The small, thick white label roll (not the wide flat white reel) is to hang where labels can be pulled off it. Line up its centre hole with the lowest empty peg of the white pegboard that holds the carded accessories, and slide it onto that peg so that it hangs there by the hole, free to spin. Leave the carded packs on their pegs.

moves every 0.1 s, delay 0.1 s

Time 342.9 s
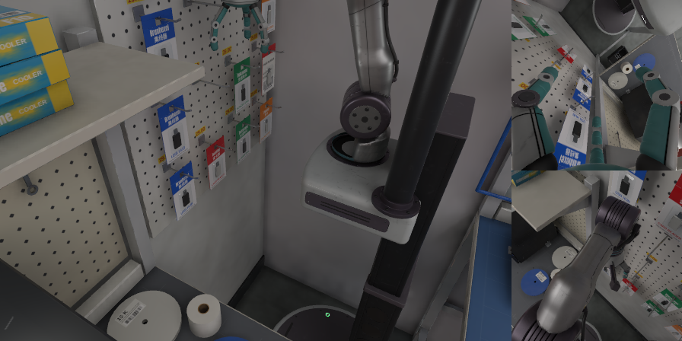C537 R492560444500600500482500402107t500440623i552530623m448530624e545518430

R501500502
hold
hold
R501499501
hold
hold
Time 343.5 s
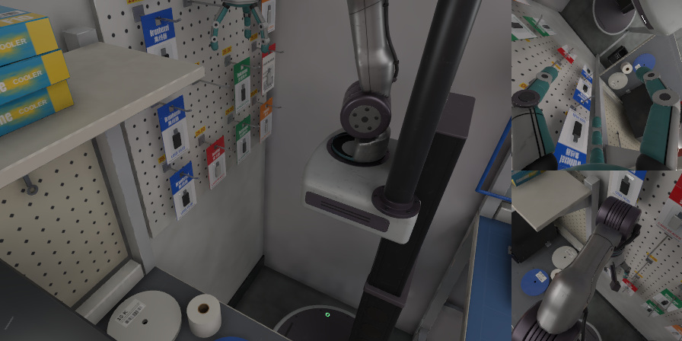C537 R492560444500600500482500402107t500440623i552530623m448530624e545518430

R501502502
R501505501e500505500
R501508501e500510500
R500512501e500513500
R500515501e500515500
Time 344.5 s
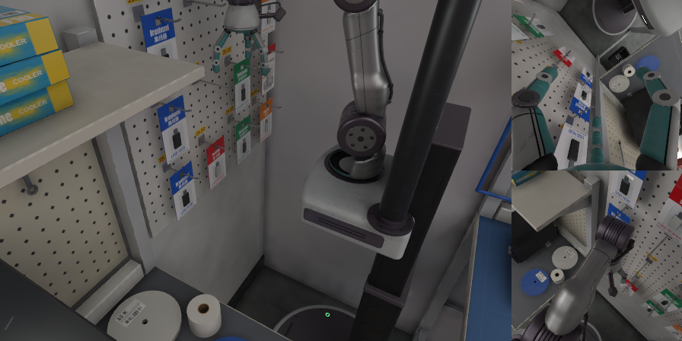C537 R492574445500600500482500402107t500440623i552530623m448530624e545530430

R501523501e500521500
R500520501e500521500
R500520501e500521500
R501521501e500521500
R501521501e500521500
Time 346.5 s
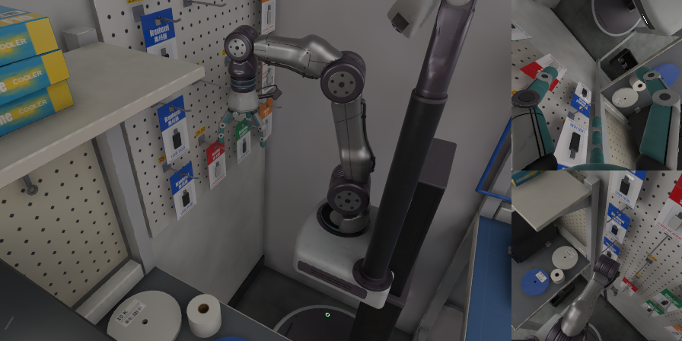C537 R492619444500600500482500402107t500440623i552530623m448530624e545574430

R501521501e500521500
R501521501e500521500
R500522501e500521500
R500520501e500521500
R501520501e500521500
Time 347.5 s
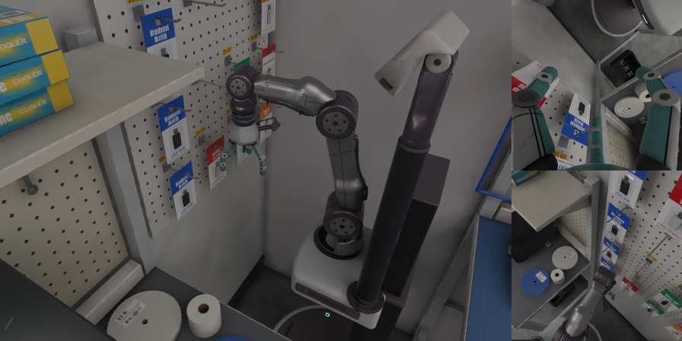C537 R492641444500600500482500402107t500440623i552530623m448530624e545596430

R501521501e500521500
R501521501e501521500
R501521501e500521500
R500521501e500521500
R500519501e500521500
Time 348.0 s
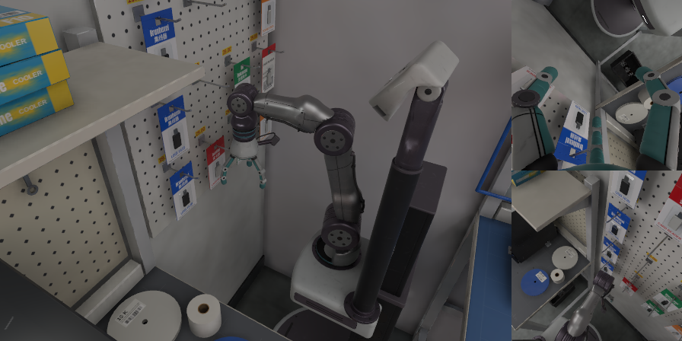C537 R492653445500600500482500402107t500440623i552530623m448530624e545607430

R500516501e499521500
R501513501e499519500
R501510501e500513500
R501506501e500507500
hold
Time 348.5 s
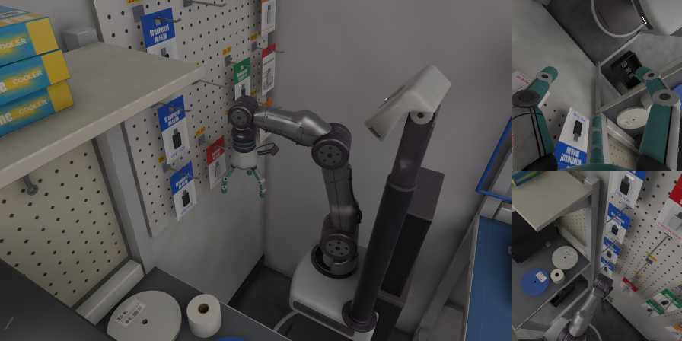C537 R492660445500600500482500402107t500440623i552530623m448530624e545617430

R500501501
hold
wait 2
R496501487500496501500
R492501473500491501500
R488501462500488502500
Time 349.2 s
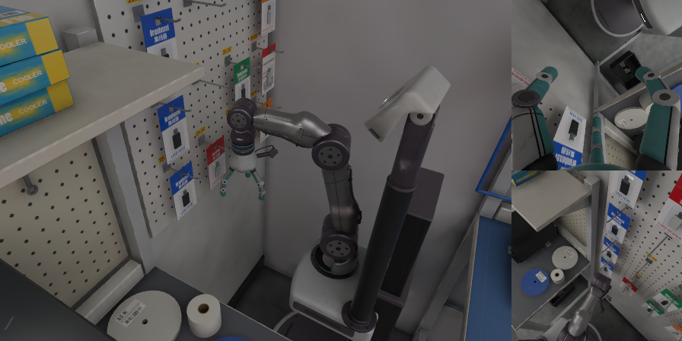C537 R491660441500600500486500401108t500440623i552530623m448530624e545618429

R486502457500486502500
R485502454500485502500
R485502453500485503500
R485502453500485503500
R485502453499485503500
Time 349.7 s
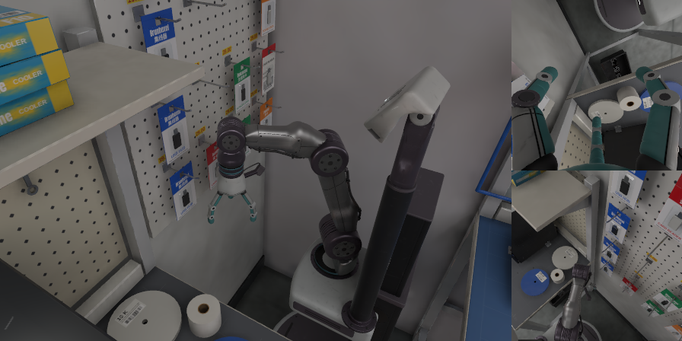C537 R483661418496600500512500401108t500440623i552530623m448530624e541619424

R485502452499485503500
R485502452499485503500
R485502452499485503500
R485502452499485503500
R485502452499485503500
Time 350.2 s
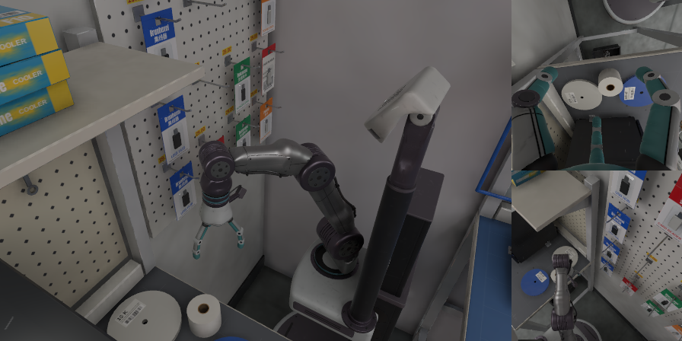C537 R475662393492600497538500408108t500440623i552530623m448530624e531622416

R486502454499486503500
R488502462499488502500
R492501472499491502500
R496500485
hold
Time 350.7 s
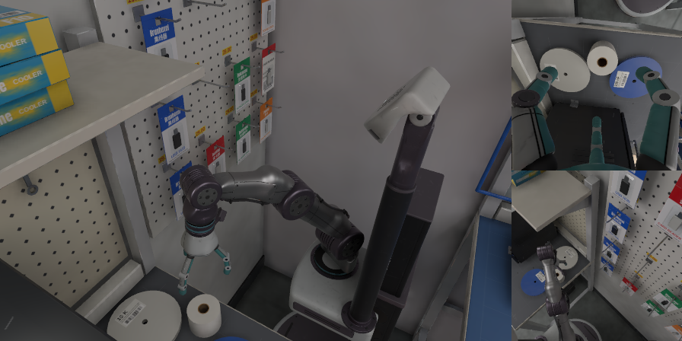C537 R468663373490599494557501418108t500440623i552530623m448530624e518633402

hold
R501500501500499500500
hold
hold
R501501501
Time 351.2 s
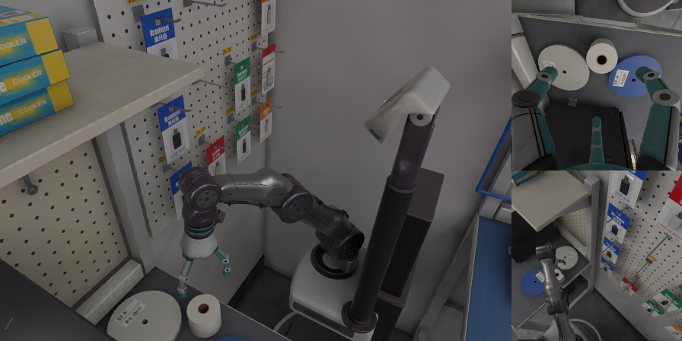C537 R468663373490599494558501418108t500440623i552530623m448530624e518634402

R501504501e499505499
R500511501e499514499
R500519502e500518500
R501525502e504517502
R501525502e503518502
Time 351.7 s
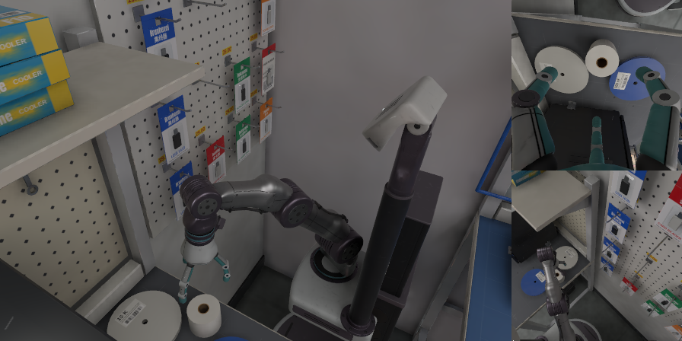C537 R468669373490599494558501418108t500440623i552530623m448530624e518638402

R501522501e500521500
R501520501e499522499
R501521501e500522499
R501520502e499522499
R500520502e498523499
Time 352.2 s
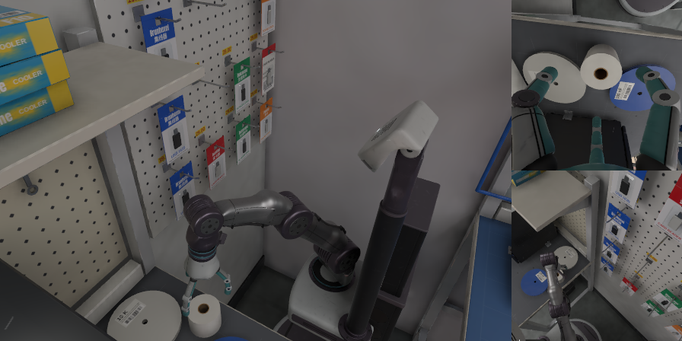C537 R468681373490599494558501418108t500440623i552530623m448530624e519648402

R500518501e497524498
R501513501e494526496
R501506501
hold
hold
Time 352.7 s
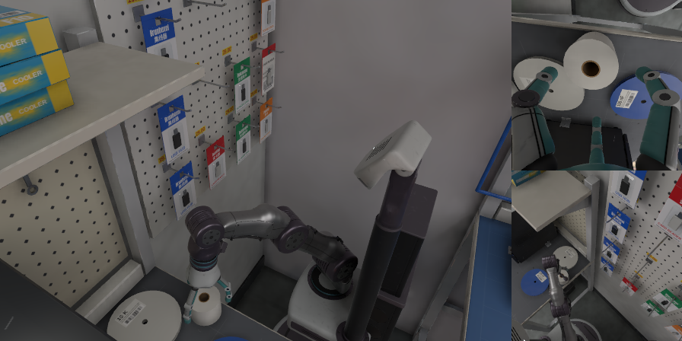C537 R468687373490599494558501418108t500440623i552530623m448530624e518659402

hold
hold
R500502506500501499500
R500504512501503497500
R500505514502503497500
R500506512501502497500t500503500i498499500m502499500
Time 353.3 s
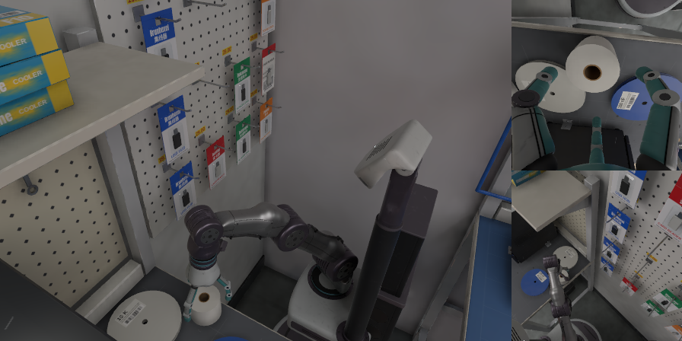C537 R468688375491599495556501417108t500440623i552530623m448530624e518658403

R500511508501502497500t500508501i492495502m507496502
R500517504501501497500t500506500i496498500m503498500
R501523501502500497500i497498500m503498500
R501525501502500496500t500506499i494497499m506497499
R501521501t500507500i491495500m508496499
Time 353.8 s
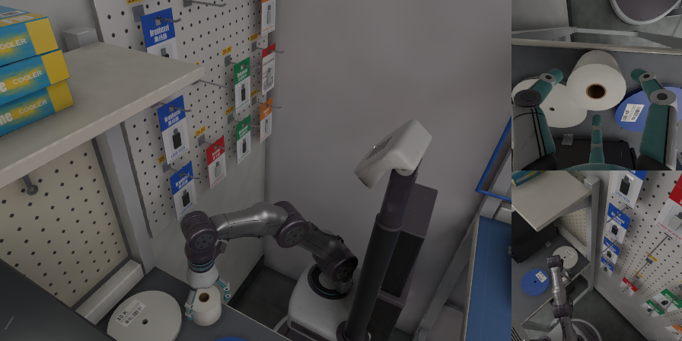C537 R468696378497600498554500416096t500446624i547527624m452528624e518657404

R500515501501500498500t500508500i491495500m508495499
R501507501t500507500i490494500m509495500
Rt500503500i496498500m509495500
Rt500493500i501501500m504497500
Rt500504500i490494499m510494499
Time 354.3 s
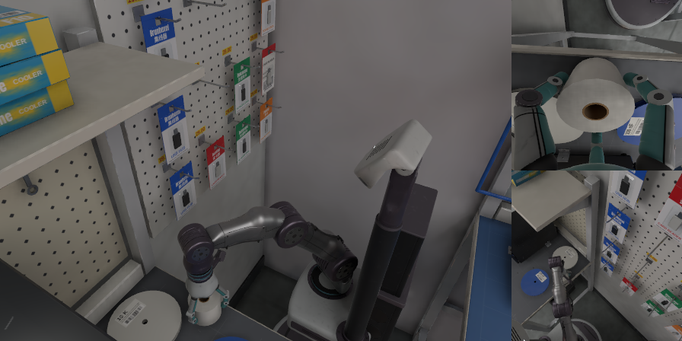C537 R468702378500600500554500416077t500453623i539522624m462522623e518657404

Rt500520497i472484492m527485492
Rt500535492i458476481m539477481
R501499501t500537491i457475479m541477479
R501492501t500536491
R501483501499500501500
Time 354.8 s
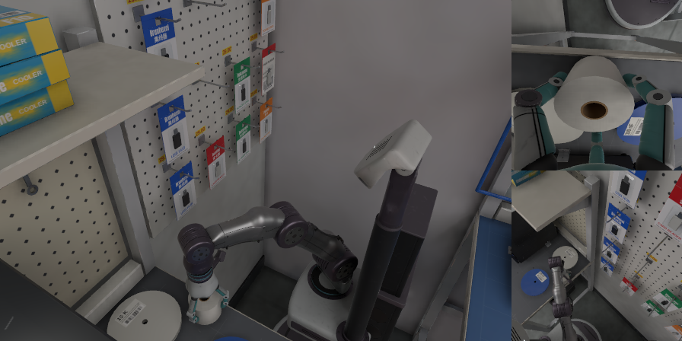C537 R468701378500600500554500416073t500453623i537521623m466520623e518658404

R502474502498499503500
R504468504498498504500
R505470505498497504500
R504477505498497504500
R503487503
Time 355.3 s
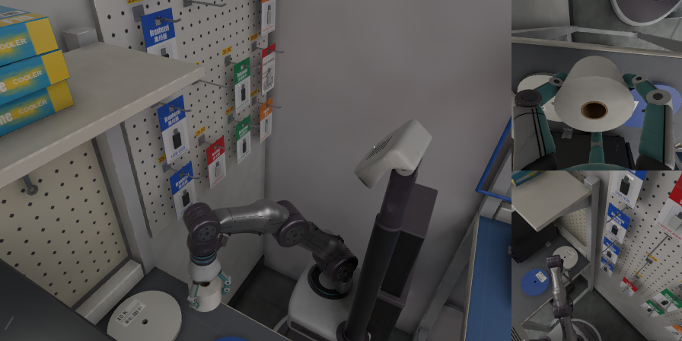C537 R469688379494600497557501418073t500453623i537521623m466520623e518657405

R502495502
hold
hold
hold
R503492511499499503500
R505482522498498506500
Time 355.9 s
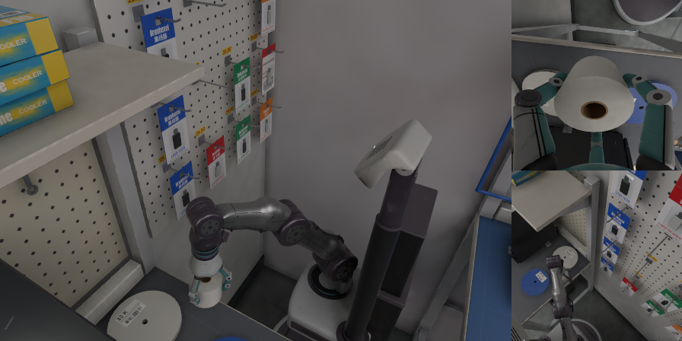C537 R470686380493600497557501418073t500453623i537521623m466520623e519657405

R508473533497498509500
R509469539497498511500
R511468542498498513500
R512467542499498514500
R512466542500498514500
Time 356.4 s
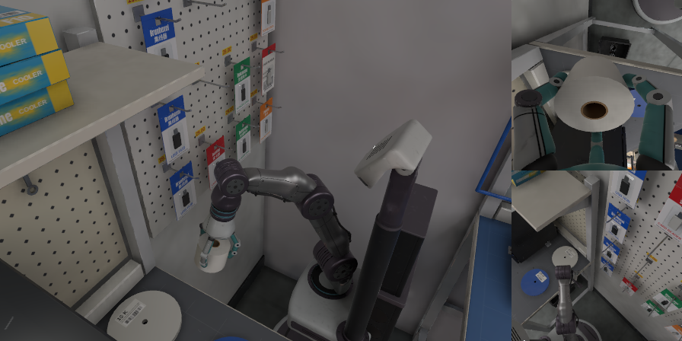C537 R474672397474596492559509420072t500453623i537521623m466520623e534646417

R512466542502498515500
R513465541503499516500
R515464540504500516500
R515463539505500516500
R514463537507501517500
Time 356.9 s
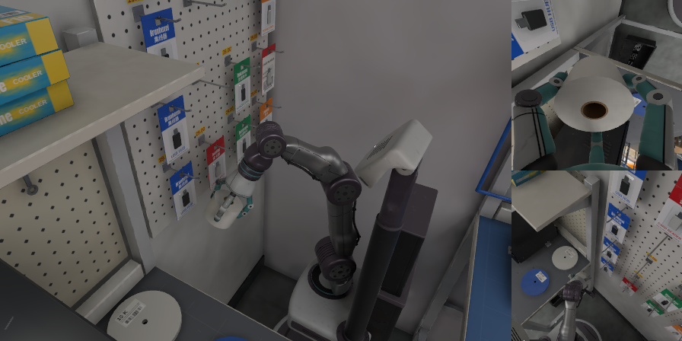C537 R481653416448585494556529422072t500453623i537521623m466520623e552641425

R514463535508501517500
R513462532508502517500
R512463529508503516500
R510463527509503516500
R509464525510504516500
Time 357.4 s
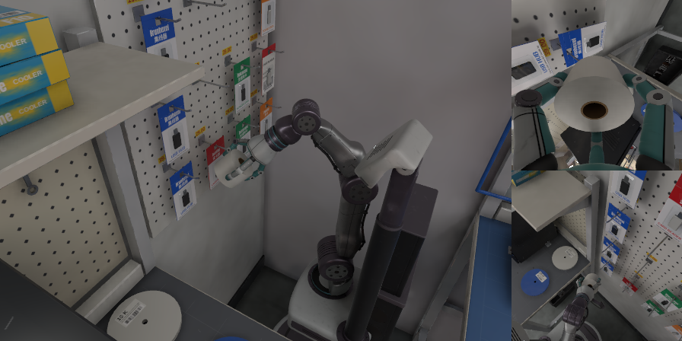C537 R487634431425566507541554427072t500453623i537521623m466520623e563641425

R507465524509504516500
R506465522509505516500
R504466521510505516500
R503468520510505516500
R501469519509505516500
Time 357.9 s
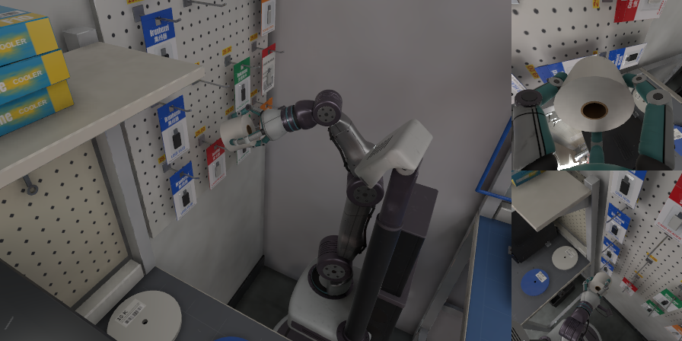C537 R490615442411540522518575436072t500453623i537521623m466520623e568641424

R500470518509505515500
R499472518509505515500
R498476517509505514500
R497480516508504513500
R497485513506503510500
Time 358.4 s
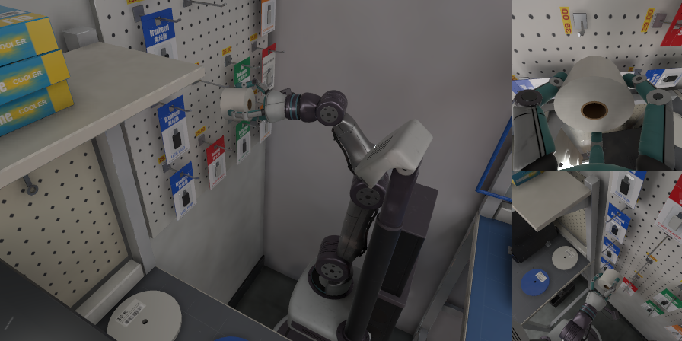C537 R489600450407511534492585448072t500453623i537521623m466520623e570642422

R498490510504503508500
R499495506
hold
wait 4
R499500502
hold
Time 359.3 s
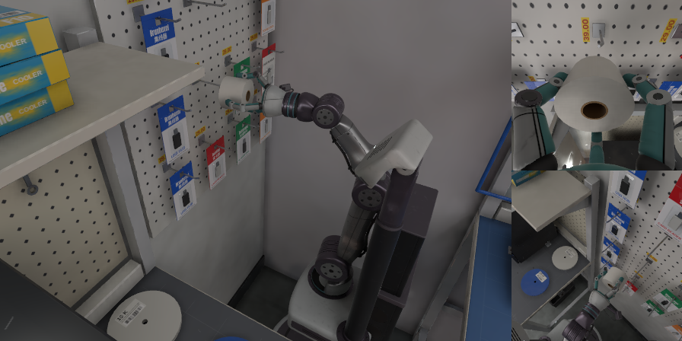C537 R488596453407501537482587453072t500453623i537521623m466520623e571642421

hold
hold
R503501508500502500500
R505502514500505500500
R507503518500507499500
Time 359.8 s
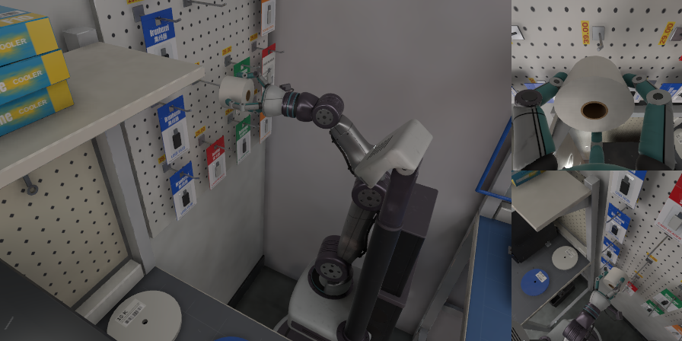C537 R489596455408501539481587454072t500453623i537521623m466520623e571642420

R507503519499507499500
R506503517499506499500
R505502514500505499500
R504501511500504500500
R501501508
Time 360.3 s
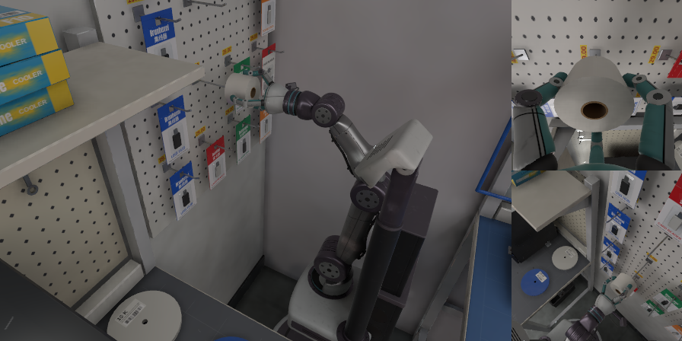C537 R492598463413503548478587455072t500453623i537521623m466520623e571642419

R498501506500501501500
R495501505501500501500
R493500506501500501500
R490500508
R487500509
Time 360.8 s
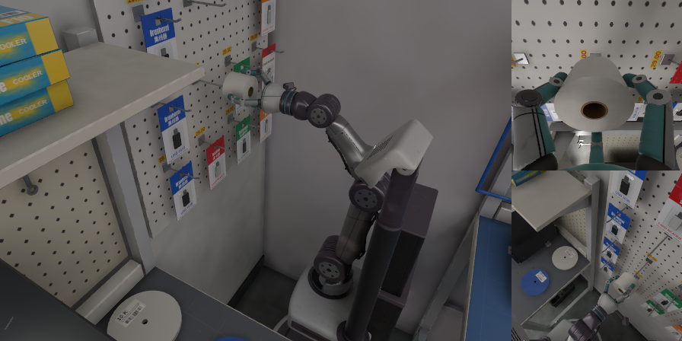C537 R489598465413501550476587456072t500453623i537521623m466520623e570642419

R485501511
R482501512500500501500
R479501514
R478500515
R478500514
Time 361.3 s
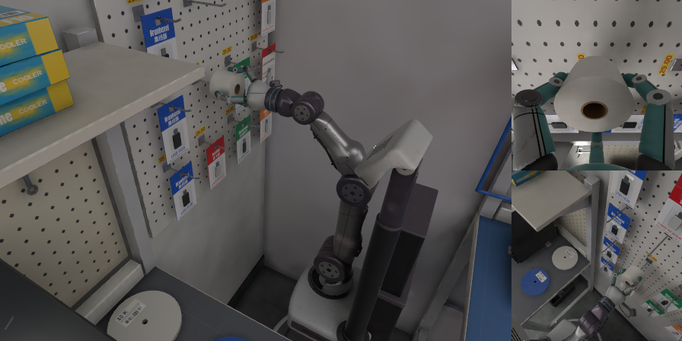C537 R480598471413500550475587456072t500453623i537521623m466520623e563641423

R480501513
R483502512
R488504509
R492506506
R497505504
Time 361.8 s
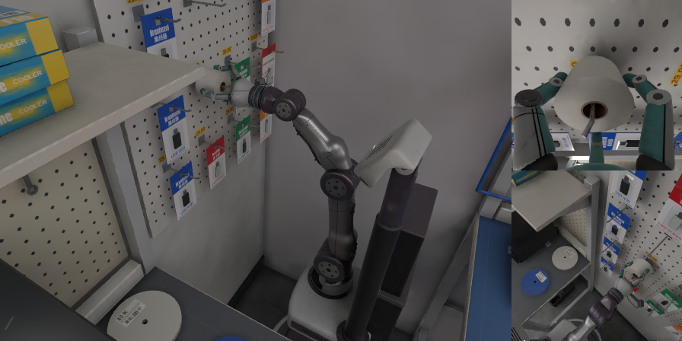C537 R470600476413500550475587456072t500453623i537521623m466520623e554641428

R499504502
hold
Rm540478480
R501500502m540478480
Rm540478480
Rm540478480
Rm540478480
Rm540478480
Rm540478480
R502500502m540478480
Rm540478480
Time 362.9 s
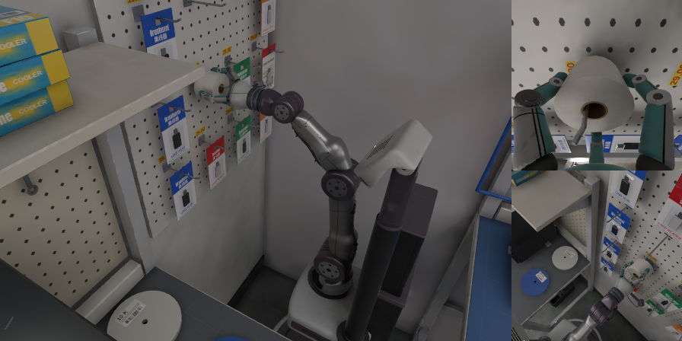C537 R470601476413500550475587457072t500453623i537521623m466520623e554641428

Rm540478480
Rm540478480
Rt500519498i476487494m523488494
Rt500501500i500500501m500500501
Rt500498500i502501500m498501500
Rt500496500i503502500m497502500
R500501501t500495500i506503499m492505499
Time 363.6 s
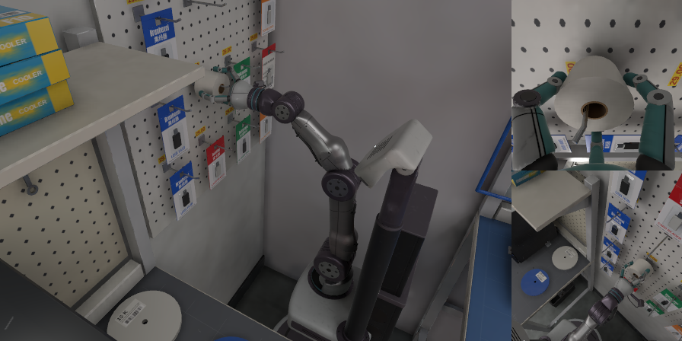C537 R470601476413500550475587457078t500451623i539522623m464521623e555641428

Rm491505500
R500500501500500500500t500500501i504502500m494503500
Rt500503500i501501500
R504500500t500493500i509505500m492505500
R511500496t500487500i512507500m488507500
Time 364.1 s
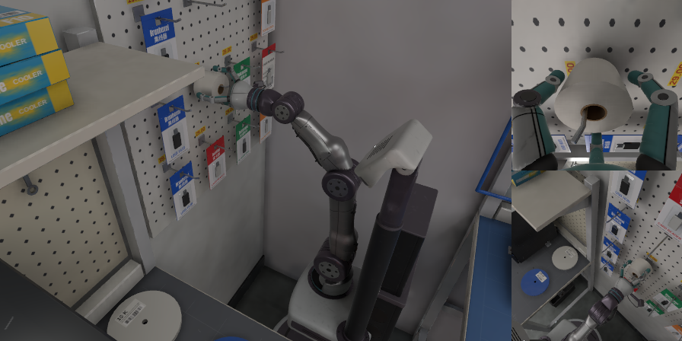C537 R470601476413500550475587457089t500449623i544525623m456525623e555641428

R521499490500500499500t500488500
R531498483499500498500
R537497480498500497500
R539496479497500496500
R534496482497500495500
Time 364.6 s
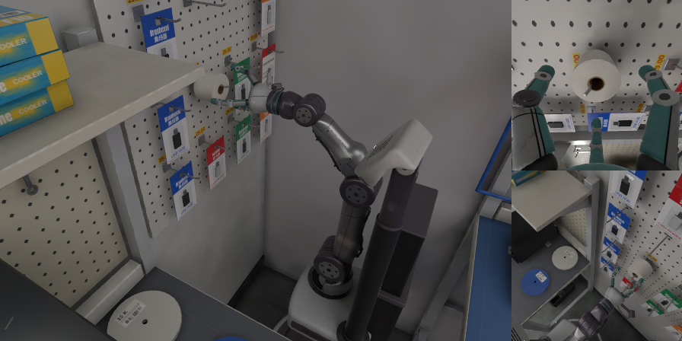C537 R484601468413503550478587455115t500436623i555532623m444532623e565641422

R525496486497500495500
R515497492
R506499498499500498500
hold
hold
